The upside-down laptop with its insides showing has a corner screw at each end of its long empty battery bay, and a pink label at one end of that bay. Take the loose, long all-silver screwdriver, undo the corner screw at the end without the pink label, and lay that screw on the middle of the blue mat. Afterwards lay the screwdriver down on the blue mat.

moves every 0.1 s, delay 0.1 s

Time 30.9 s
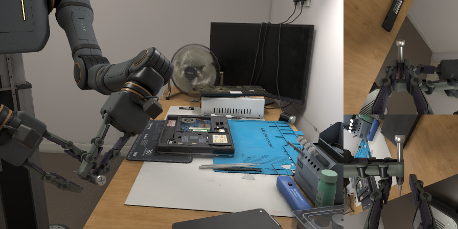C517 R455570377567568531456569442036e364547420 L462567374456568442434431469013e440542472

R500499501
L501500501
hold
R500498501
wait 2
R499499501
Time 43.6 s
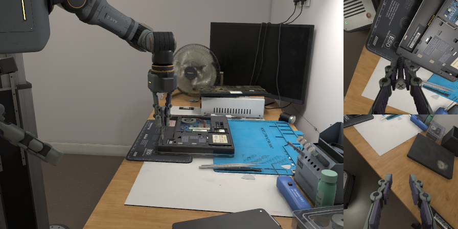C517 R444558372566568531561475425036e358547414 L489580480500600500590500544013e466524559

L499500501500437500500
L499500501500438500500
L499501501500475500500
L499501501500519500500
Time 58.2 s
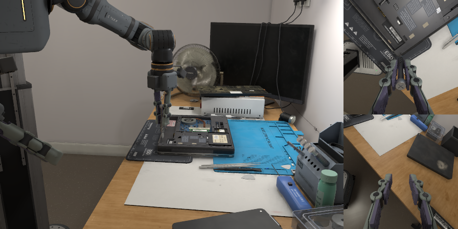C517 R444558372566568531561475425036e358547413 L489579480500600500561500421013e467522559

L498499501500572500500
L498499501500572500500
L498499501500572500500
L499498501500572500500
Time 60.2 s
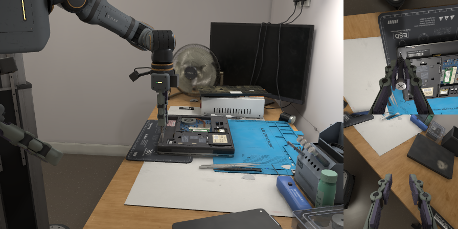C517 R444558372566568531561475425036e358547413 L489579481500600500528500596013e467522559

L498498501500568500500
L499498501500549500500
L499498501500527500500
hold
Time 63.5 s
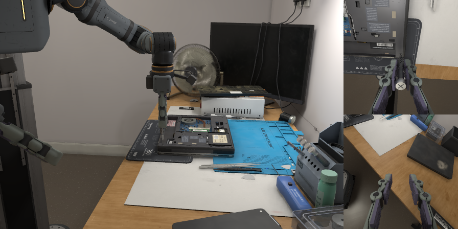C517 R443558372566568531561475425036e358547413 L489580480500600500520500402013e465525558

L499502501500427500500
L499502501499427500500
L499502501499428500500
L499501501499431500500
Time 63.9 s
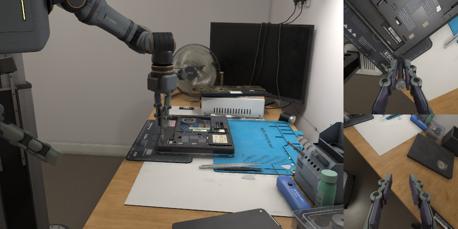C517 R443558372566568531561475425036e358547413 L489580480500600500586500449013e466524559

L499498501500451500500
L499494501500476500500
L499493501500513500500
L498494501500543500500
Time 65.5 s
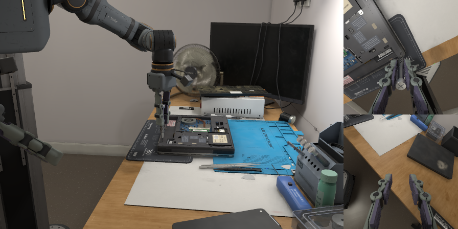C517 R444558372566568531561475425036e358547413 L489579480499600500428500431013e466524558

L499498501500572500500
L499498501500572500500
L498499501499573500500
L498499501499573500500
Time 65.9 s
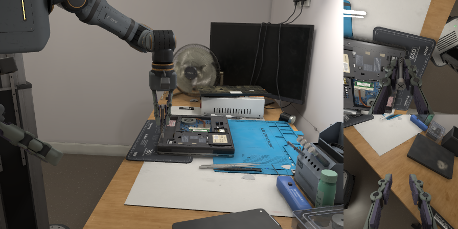C517 R444558372566568531561475425036e358547413 L489578480500600501400499507013e466524558

L498499501499572500500
L499498501500572499500
L499498501500572499500
L499499501500572499500
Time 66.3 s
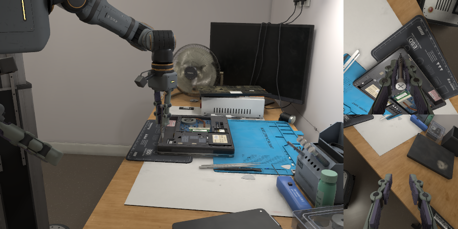C517 R444558372566568531561475425036e358547413 L489579481500600500431500572013e466523559

L499499501500572500500
L499499501500572500500
L499498501500572500500
L499498501500572500500
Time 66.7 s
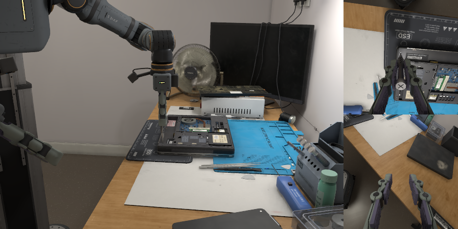C517 R444558372566568531561475425036e358547413 L489579481500600500518500598013e467522559

L499498501500572500500
L499499501500568500500
L499499501500549500500
L498499501500527500500
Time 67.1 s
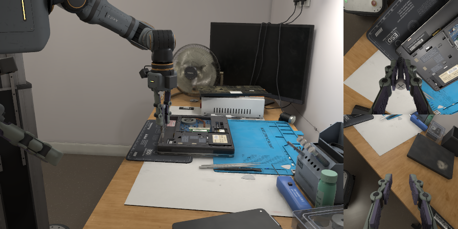C517 R444558372566568531561475425036e358547413 L489579481500600500584500555013e467522559

hold
hold
hold
hold
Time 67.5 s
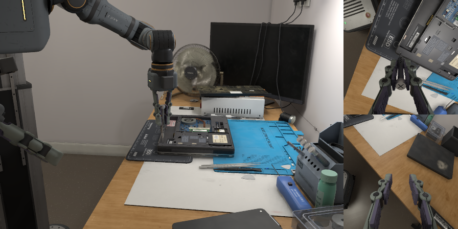C517 R444558372566568531561475425036e358547413 L489579481500600500591500542013e467522559

L499503501
L499506501500496500500
L499506501500477500500
L499503501500454500500
L499502501500437500500
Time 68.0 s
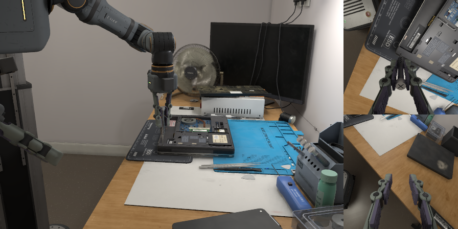C517 R443558372566568531561475425036e358547413 L489580480500600500585500553013e466524559

L499502501500430500500
L499502501500428500500
L499502501500427500500
L499502501500427500500
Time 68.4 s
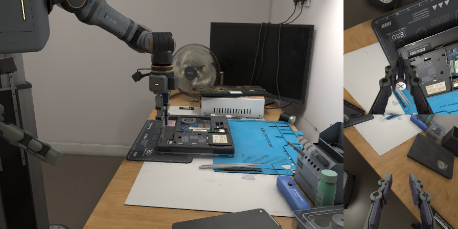C517 R443558372566568531561475425036e358547413 L489580480500600500522500598013e465525558

L499502501500427500500
L499502501500427500500
L499502501500427500500
L498502501499427500500
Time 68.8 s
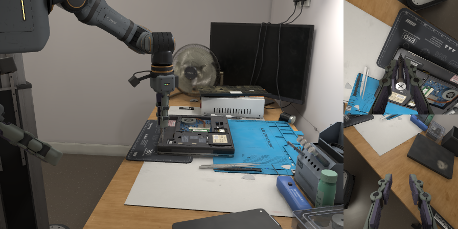C517 R443558372566568531561475425036e358547413 L489580480500600501451500587013e465526558

L498502501499427500500
L499502501499427500500
L499502501500427501500
L499502500500427501500
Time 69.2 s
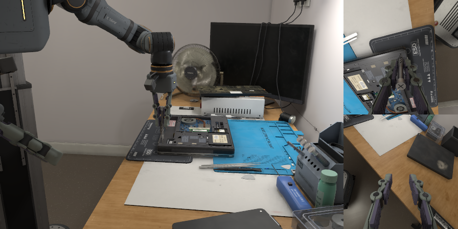C517 R443558372566568531561475425036e358547413 L489580481501600500401501511013e465525558

L499502500500427501500
L499502501499427500500
L499502501499427500500
L499502501499428500500
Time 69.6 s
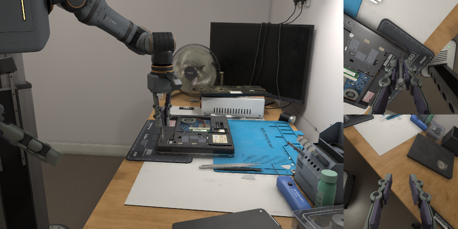C517 R443558372566568531561475425036e358547413 L489580480500600501425500434013e465525558

L499502501500428500500
L499502500500427501500
L499502501500427500500
L499502501499427500500
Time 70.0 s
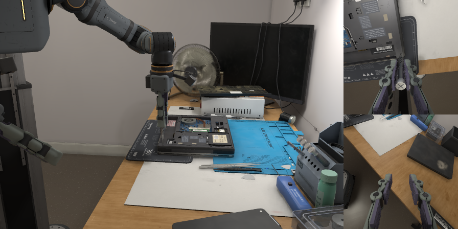C517 R443558372566568531561475425036e358547413 L489580480500600501499501400013e465526558

L499502501499427500500
L499502501499427500500
L499502501500427500500
L499502501500427500500
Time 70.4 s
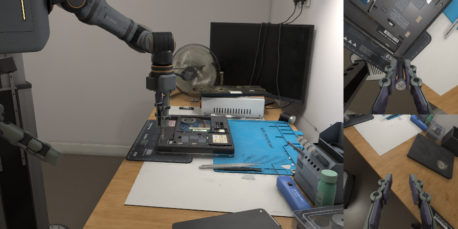C517 R443558372566568531561475425036e358547413 L489580480500600500574500432013e465525558

L499501501500431500500
L499498501499450500500
L499494501499477500500
L499493501500513500500
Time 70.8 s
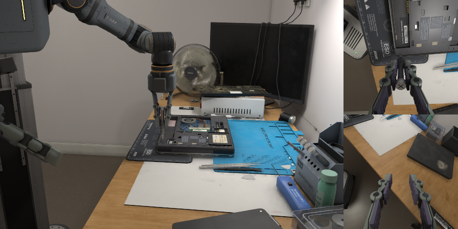C517 R444558372566568531561475425036e358547413 L489580480500600500600500496013e466523559

L499494501500543500500
L498497501500562500500
L498498501500569500500
L498499501500571500500
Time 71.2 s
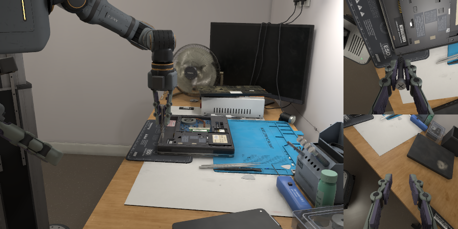C517 R444558372566568531561475425036e358547413 L489578480500600500588500452013e467522559

L499499501500572500500
L499499501500572500500
L499498501500572500500
L498498501500572500500
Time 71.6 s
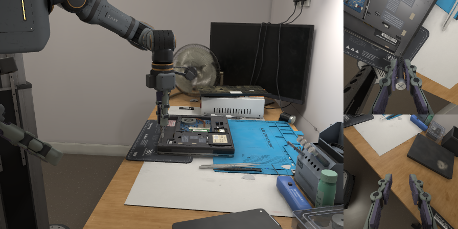C517 R444558372566568531561475425036e358547413 L489579480499600500523500403013e467522559

L498498501500572500500
L498499501500572500500
L499499501500572500500
L499499501500572500500
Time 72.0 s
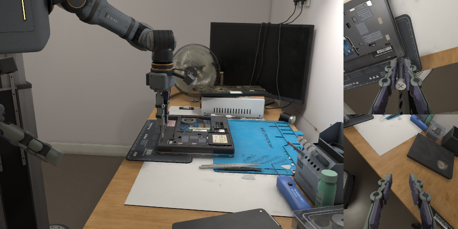C517 R444558372566568531561475425036e358547413 L489578480499600500444500417013e466523558

L499498501500572499500
L499498501500572499500
L499498501500572500500
L499499501500572500500
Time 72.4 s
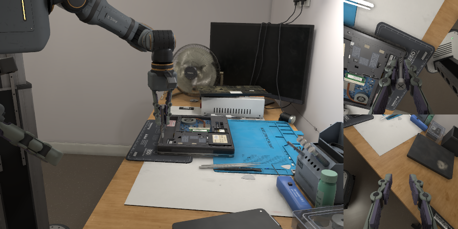C517 R444558372566568531561475425036e358547413 L489578480500600501401500487013e466523558

L499499501500572500500
L499499501500573500500
L499498501500573500500
L499498501500572500500
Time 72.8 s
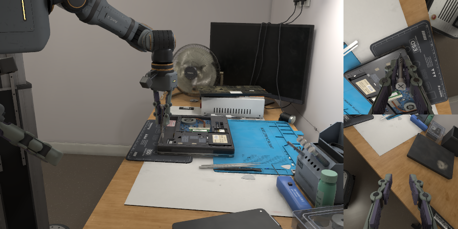C517 R444558372566568531561475425036e358547413 L489579480500600501417500556013e466524558

L498498501499572500500
L498499501499572500500
L499499501500572500500
L499499501500572500500
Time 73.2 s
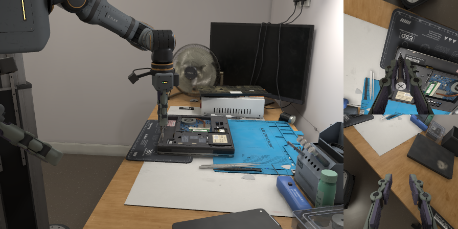C517 R444558372566568531561475425036e358547413 L489578480500600500497500600013e467522559

L499499501500572500500
L499498501500572500500
L498498501500568500500
L498498501500549500500
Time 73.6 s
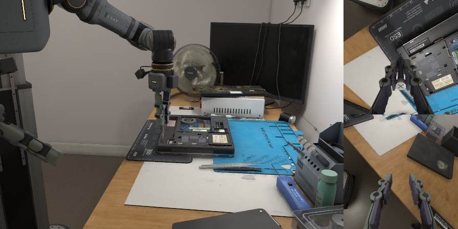C517 R444558372566568531561475425036e358547413 L489578481500600500572500569013e467522559

L498499500499527500500
hold
L499499501
hold
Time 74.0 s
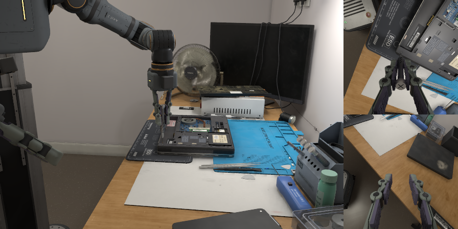C517 R444558372566568531561475425036e358547413 L489579480500600499591500542013e467521559

hold
hold
L499503501
L499506501501496499500
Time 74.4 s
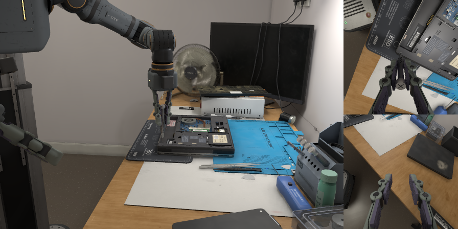C517 R444558372566568531561475425036e358547413 L489579480500600499591500542013e467521559

L499506501501477500500
L498502501500454500500
L499502501500437500500
L499502501500430500500
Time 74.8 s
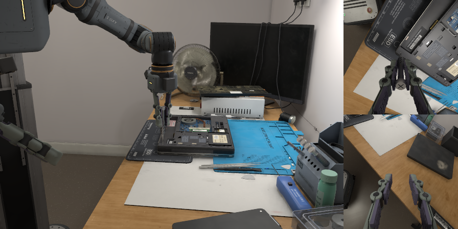C517 R443558372566568531561475425036e358547413 L489580480500600500574500567013e466524559

L499502501500428500500
L499502501500427500500
L498502501500427500500
L498502501500427500500
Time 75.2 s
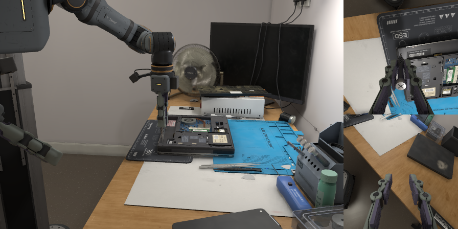C517 R443558372566568531561475425036e358547413 L489580480500600500501500600013e465525558

L499502501500427500500
L499502501499427501500
L499502501499427501500
L498502501499428500500
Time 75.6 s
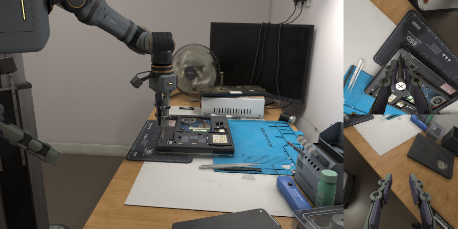C517 R443558372566568531561475425036e358547413 L489580481500600500426500567013e465525558

L498502501500428500500
L499502501500427500500
L499502501500427501500
L499502501499427501500
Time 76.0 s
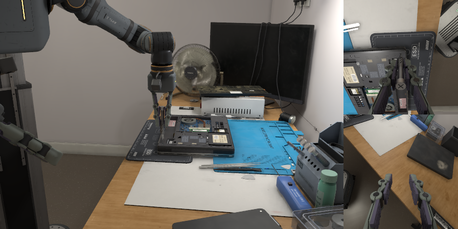C517 R443558372566568531561475425036e358547413 L489580481500600501400500490013e465525558

L499502501499427500500
L499502501500427500500
L499502500500427500500
L499502500500427500500
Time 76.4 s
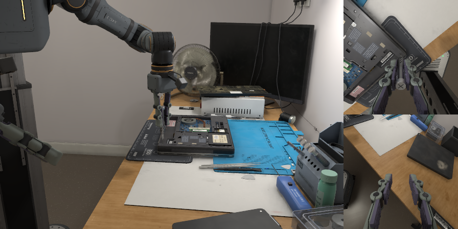C517 R443558372566568531561475425036e358547413 L489580481500600500432500426013e466524558

L499502501499427500500
L499502501499427500500
L499502501499427500500
L499502501500427500500
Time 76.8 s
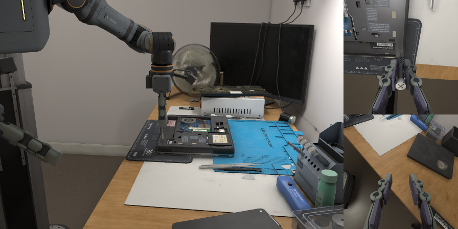C517 R443558372566568531561475425036e358547413 L489580480500600500520500402013e466524558

L499502501500427500500
L499502501500427500500
L499502501499428500500
L499502501499431500500
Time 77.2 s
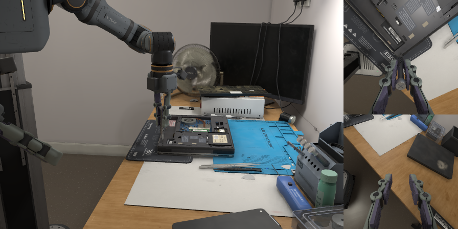C517 R443558372566568531561475425036e358547413 L489580480500600500586500449013e465525558

L499498501499451500500
L499494501500476500500
L499494501500513500500
L499494501500543500500
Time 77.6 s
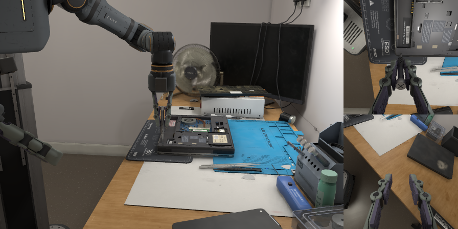C517 R444558372566568531561475425036e358547413 L489579480500600500600500498013e466523559

L499496501500562500500
L498498501500569500500
L499498501500571500500
L499499501500572500500
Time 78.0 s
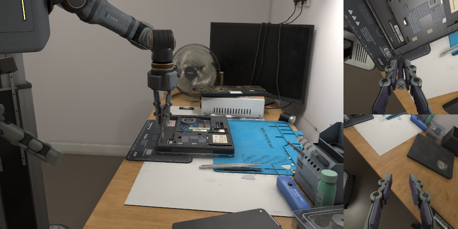C517 R444558372566568531561475425036e358547413 L489578480500600500582500443013e467522559

L499499501500572500500
L498499501500572500500
L498498501500572500500
L498498501500572500500
